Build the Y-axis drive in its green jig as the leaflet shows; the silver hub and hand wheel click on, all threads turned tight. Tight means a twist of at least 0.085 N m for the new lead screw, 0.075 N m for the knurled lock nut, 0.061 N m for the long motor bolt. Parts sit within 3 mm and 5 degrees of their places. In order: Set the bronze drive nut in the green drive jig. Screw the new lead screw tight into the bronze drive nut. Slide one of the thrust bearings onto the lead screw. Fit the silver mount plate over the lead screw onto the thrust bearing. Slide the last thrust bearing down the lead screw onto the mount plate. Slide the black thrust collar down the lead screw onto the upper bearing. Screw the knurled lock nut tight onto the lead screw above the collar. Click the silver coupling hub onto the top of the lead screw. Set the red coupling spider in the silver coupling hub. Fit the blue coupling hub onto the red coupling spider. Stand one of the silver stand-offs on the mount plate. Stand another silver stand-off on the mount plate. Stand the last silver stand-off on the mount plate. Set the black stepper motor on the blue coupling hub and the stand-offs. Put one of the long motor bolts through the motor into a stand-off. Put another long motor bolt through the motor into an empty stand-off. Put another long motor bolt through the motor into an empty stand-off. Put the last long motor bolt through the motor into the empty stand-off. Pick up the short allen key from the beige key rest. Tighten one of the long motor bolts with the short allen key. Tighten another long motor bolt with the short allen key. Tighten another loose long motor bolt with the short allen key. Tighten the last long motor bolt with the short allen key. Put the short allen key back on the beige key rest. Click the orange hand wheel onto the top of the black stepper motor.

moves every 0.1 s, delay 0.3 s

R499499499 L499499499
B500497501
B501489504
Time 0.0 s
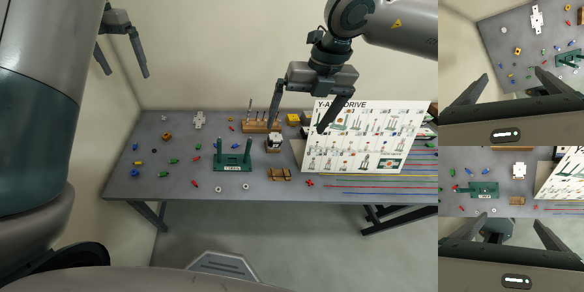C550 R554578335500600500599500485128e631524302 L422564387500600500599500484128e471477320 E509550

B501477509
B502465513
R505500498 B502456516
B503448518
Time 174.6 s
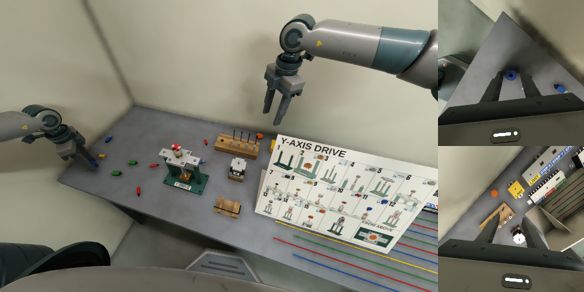C549 R549596367500600500536500407060e617530315 L362647349500600500452500588046e339549273 E509550

L501498499500500500460
L501498499500500500463
hold
hold
hold
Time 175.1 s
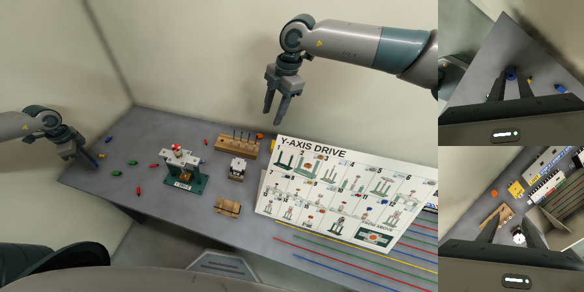C549 R549596367500600500536500407060e617530315 L362647349500600500452500588028e339549273 E509550

hold
L501491499
L504482498500499500500
L516470497500495500500
L530462495500491500500
L547459493500486501500
L558460490499483500500e504491514
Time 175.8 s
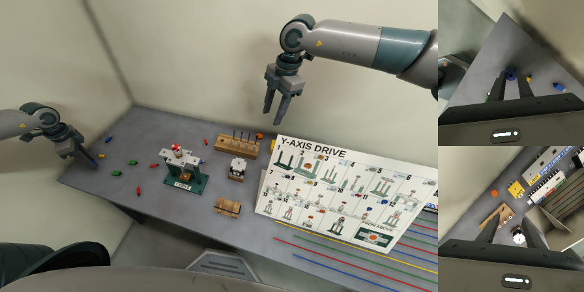C550 R549596367500600500536500407060e617530315 L363643349500600500452500588028e338549272 E509550

Re498499501 L565461489499481500500e506488521
L567461489500480500500e509486526
L568462488500479500500e511484531
L568462488500479499500
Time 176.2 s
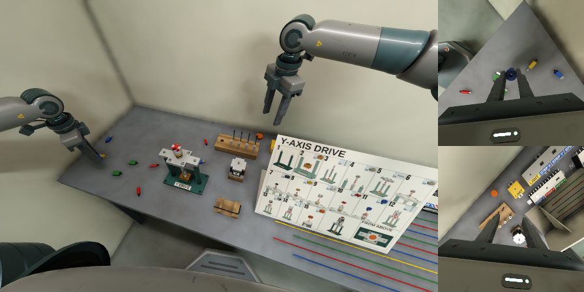C549 R549596368500600500536500407060e617530315 L379631347500600500438500578028e338548272 E509550

L568462488499480499500
L568462488499480499500
L568462489499480500500
L568462489500479500500e530468549
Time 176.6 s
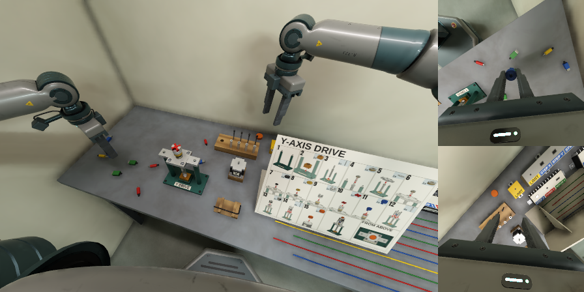C549 R549596367500600500536500407060e616529315 L402617343500600501420499561028e341542281 E509550

L568462488500479500500e536464550
L568461488500479499500e540463548
L568462488499479499500e545461547
L568462488499480499500e550460545
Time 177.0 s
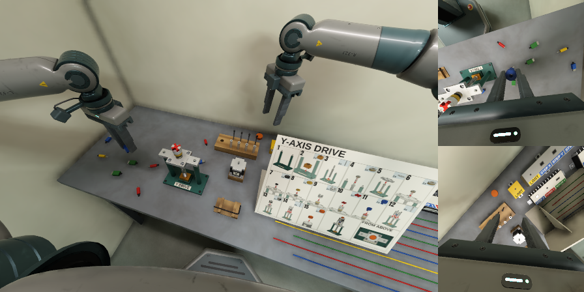C550 R549596367500600500536500407060e616529315 L422606340499600500410499543028e350534297 E509550

L566463489500480499500e553460540
L562467490500481500500e552463535
L550478491500484500500e545472527
L537491493500488500500e533482520
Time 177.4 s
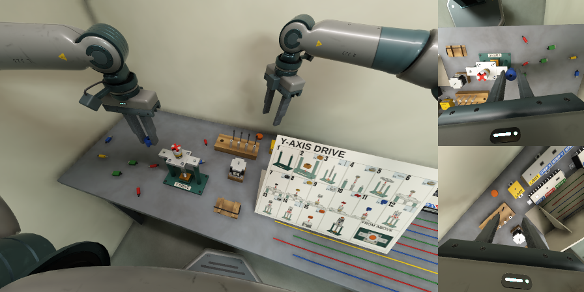C550 R549596367500600500536500407060e616530315 L448592336499600500401499516028e364520313 E509550

L522505495500493499500
L511513497
L504512498
hold
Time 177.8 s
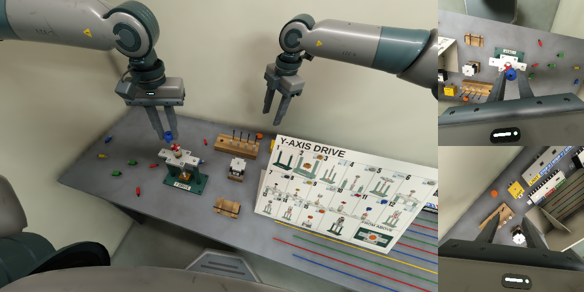C550 R549596367500600500536500407060e616529315 L464585333499600500400499498028e380509323 E509550

hold
hold
hold
L500503498500502500500
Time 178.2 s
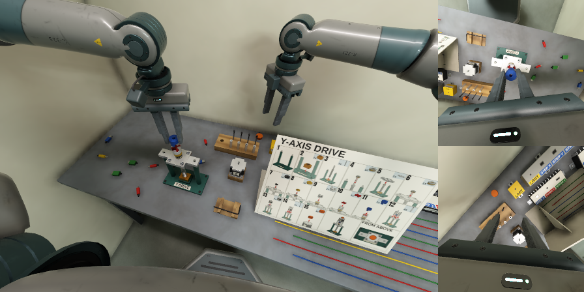C550 R549596367500600500536500407060e616529315 L467589333500600500400500496028e383510325 E509550

L499506498500504500500
L499508498500504500500
L500507498
L500506499
L501505499
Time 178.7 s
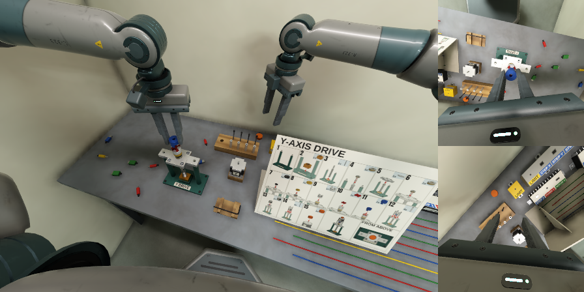C550 R549596367500600500536500407060e616529315 L466590333500600500400500498028e383510326 E509550

hold
hold
hold
L500499499
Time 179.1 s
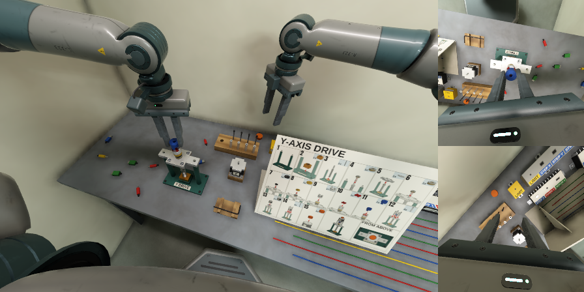C550 R549596367500600500536500407060e616529315 L466592333500600500400500501028e383512326 E509550

L500496499
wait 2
L501499498
L501501498
L501502499
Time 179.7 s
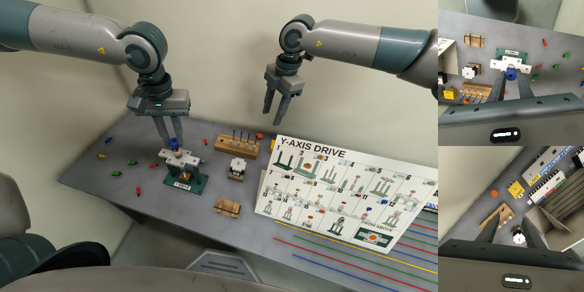C550 R549596367500600500536500407060e616529315 L466592333500600500400500501028e382512326 E509550

L500503499
L500502499
hold
hold
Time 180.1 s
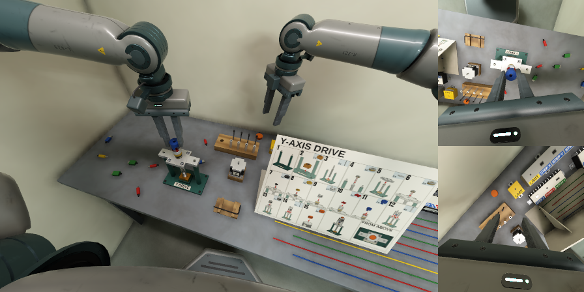C550 R549596367500600500536500407060e616529315 L466592333500600500400500500028e383512326 E509550

L500499499
L500496499
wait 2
L500499498
L500501498
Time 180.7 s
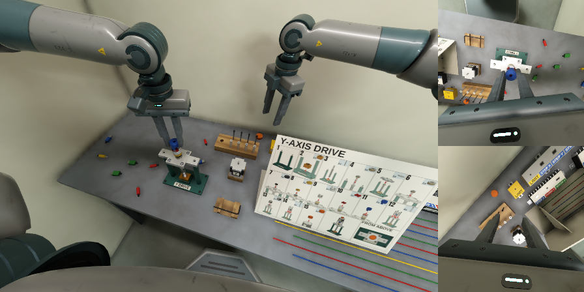C550 R549596367500600500536500407060e616529315 L466592333500600500400500501028e383512326 E509550

L500502499
L500503499
L500502499
hold
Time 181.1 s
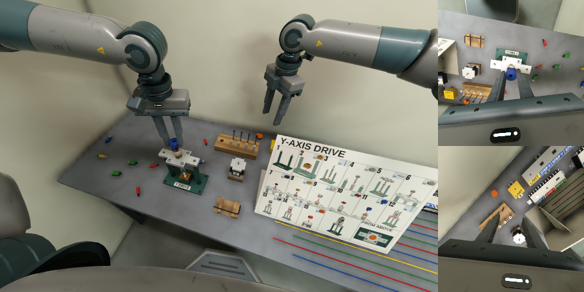C550 R549596367500600500536500407060e616529315 L466592332500600500400500501028e382512326 E509550

hold
hold
L500502499
L500505499
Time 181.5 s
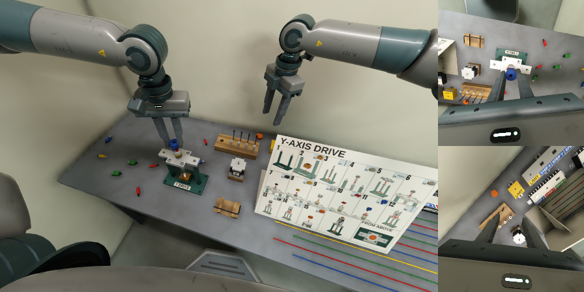C550 R549596367500600500536500407060e616529315 L466593332500600500400500500028e382513326 E509550

L500505499
hold
hold
hold
R502495493 L500499498500500500513
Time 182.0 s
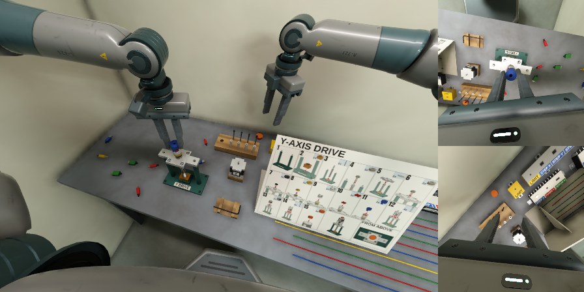C550 R549596367500600500536500407060e616529315 L466594332500600500400500500028e382513327 E509550

R505489486 L500498498
R511478473 L501492498
R516469460 L502484499
R520462450e530478472 L506476503501499500500e507485498
R522459445e530476469 L513472509501496500485
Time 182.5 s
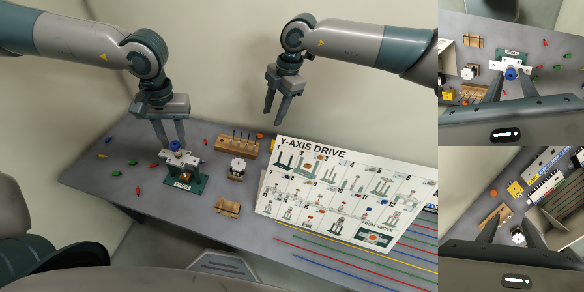C550 R549595366500600500536500407060e617529314 L466594332500600500400500500041e382514327 E509550

R522459446 L526478520500492500500
R521462450 L539488530500488500500
R516470461 L548502538500484501500
R511479472 L553513541500482501500
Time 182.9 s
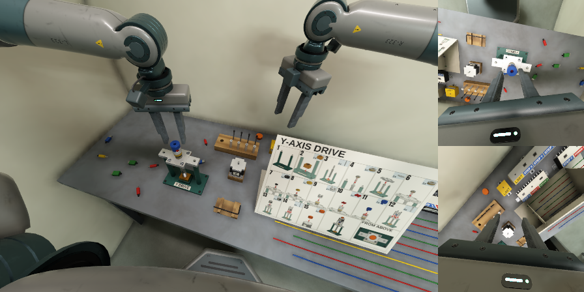C549 R555583351500600501536501407060e627522305 L468588334500600500400500499036e384509326 E509550

R506488484 L551525540500481500500
L548535538501481499500
L544543535501481499500e550520524
L542547534502482500500e550523522
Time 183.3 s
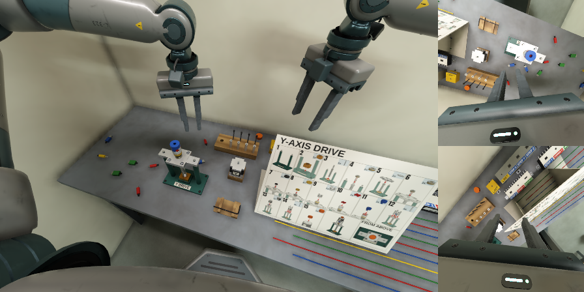C549 R561572337500600501536501407060e635516296 L482586346499600499402499482026e399507334 E509550

L542549533502482500500
L541550532501482500500
L536550529501483499500
L529548524501484499500
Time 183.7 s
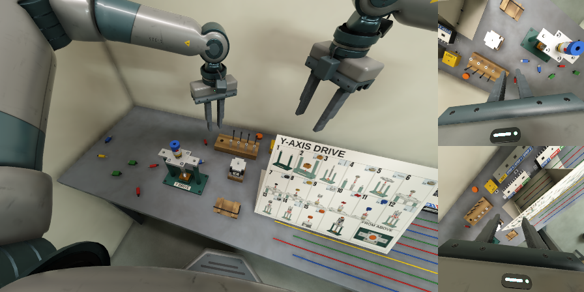C550 R561571335500600500536500407060e635516295 L498600358499600499408499461026e418513343 E509550

L518539515502487499500
L509529507502491499500
L503516502
L500507500
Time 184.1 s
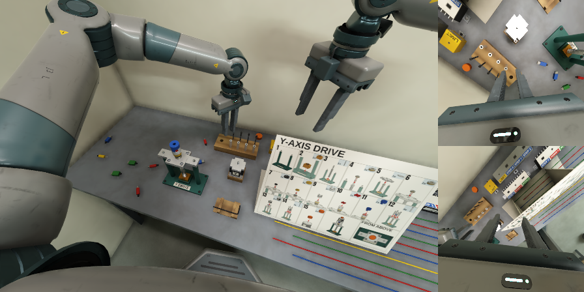C550 R561571335500600500536500407060e635516295 L510615368499600499417499445026e433524348 E509550

hold
R499499499 L498500499500500500500
hold
hold
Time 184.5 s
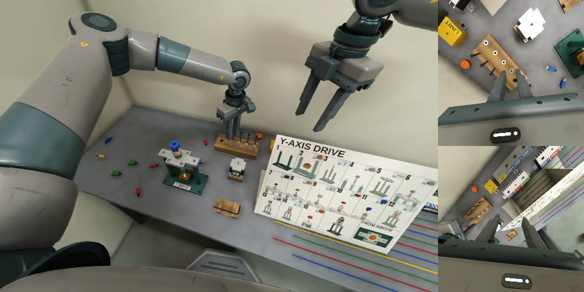C550 R561571335500600500536500407060e635516295 L514625371500600500423500436026e436529349 E509550

L499499499
hold
R498498499 L498499499
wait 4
L499506499
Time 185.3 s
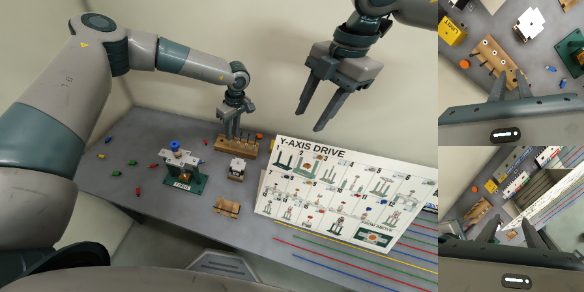C550 R561571335500600500536500407060e635515295 L514625371500600500423500436026e436529349 E509550

L500514498
L500522498
L500525499
L499524499
L499520499
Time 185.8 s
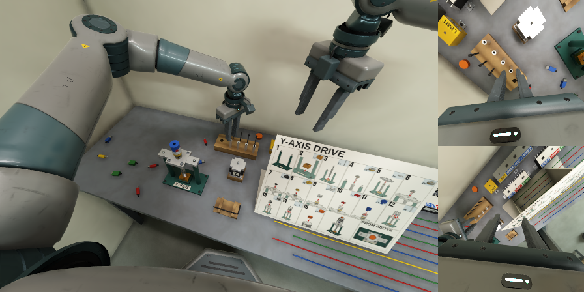C550 R561571335500600500536500407060e635515295 L514627371500600500423500436026e436530350 E509550

L499512499
hold
hold
hold
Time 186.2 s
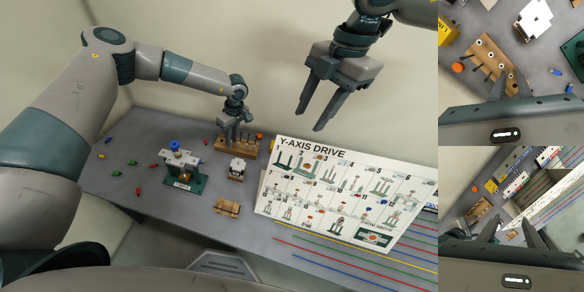C550 R561571335500600500536500407060e635515295 L514635371500600500423500436026e437535350 E509550

L499500499500500500474
hold
hold
hold
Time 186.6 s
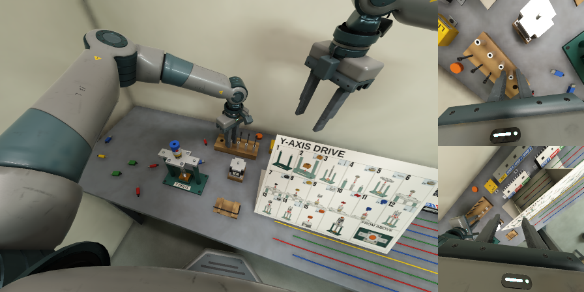C550 R561571335500600500536500407060e635515295 L514637371500600500423500436026e437536350 E509550

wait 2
L499491499
L499480499
L500461499e499476497
R499499498 L500445499500503500500
L499431498500510500500
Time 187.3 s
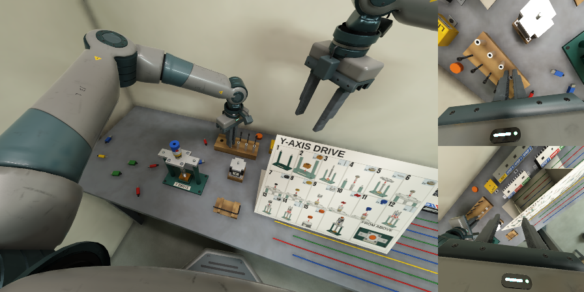C550 R561571335500600500536500407060e635515295 L514637371500600500423500436010e437536350 E509550

L497425497500518500500
L496422497500524500500
L496421497499526500500
L496420497499527500500
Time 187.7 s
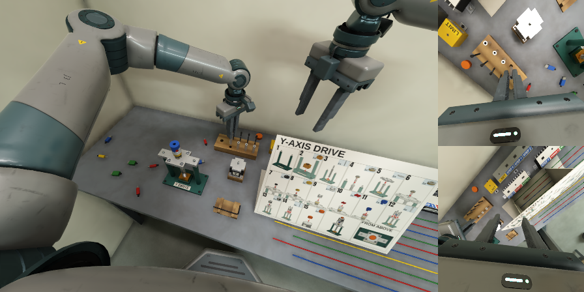C550 R561571335500600500536500407060e635515295 L514620371500600500420500439010e435526349 E509550

L494421495500527500500
L485427488500529500500
L474437479500531500500
L458455468500531500500e458482485
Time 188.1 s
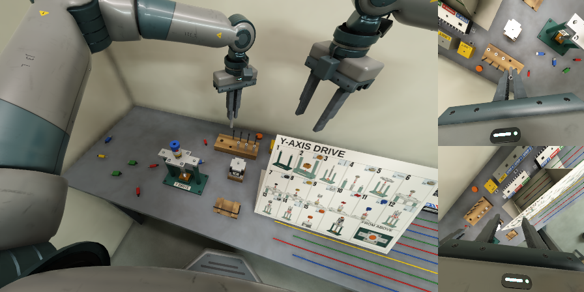C550 R561571335500600500536500407060e635515295 L513593370500600500406500465010e432513345 E509550

L446473459499531500500e446489483
L439487454499529501500e438498482
L436495451499528501500e436505480
L436499451499527501500e436510478
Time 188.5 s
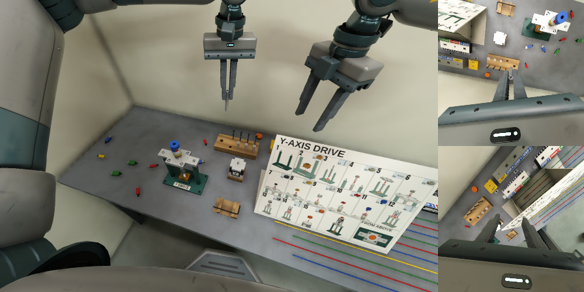C550 R561571335500600500536500407060e635516295 L505571364500600501400500501010e423503340 E509550

L436501451499526501500e436513475
L438502451499526500500e438515472
L442505453499525500500
L452516462499524501500
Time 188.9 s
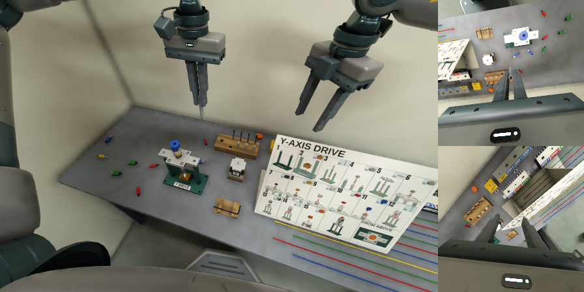C550 R561571335500600500536500407060e635516295 L484567348500600501406500535010e401503333 E509550

L465530472499522501500
L479544483499520501500
L489551490499516500500
L495545495499510500500e494527505
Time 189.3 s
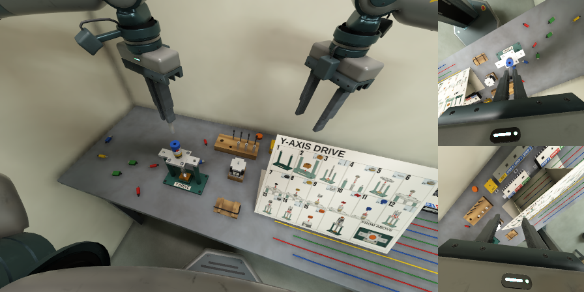C549 R561571335500600500536500407060e636516295 L465569333501600501421500561010e380508323 E509550

L498534497500505500500e498517504
L500519498
hold
hold
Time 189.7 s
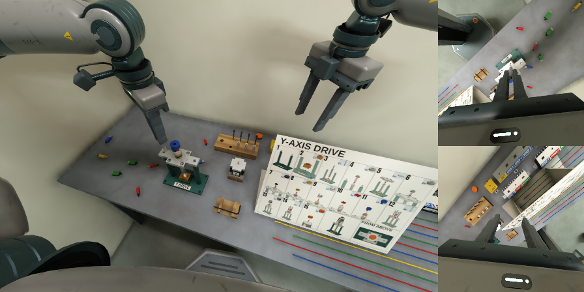C550 R561571335500600500536500407060e635516295 L459585329500600500435500576010e374519323 E509550

hold
L500499499
hold
hold
L501499499
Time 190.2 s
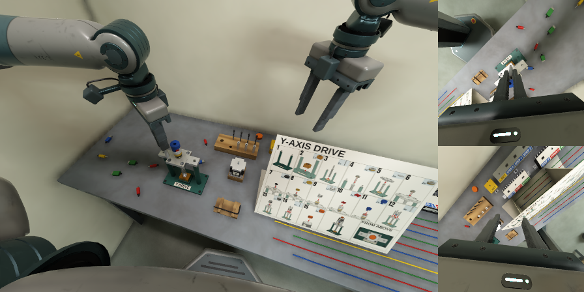C549 R561571335500600500536500407060e635516295 L459590329500600500436500577010e374521323 E509550

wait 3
L500504498
L500509498
L500512498
L500512499
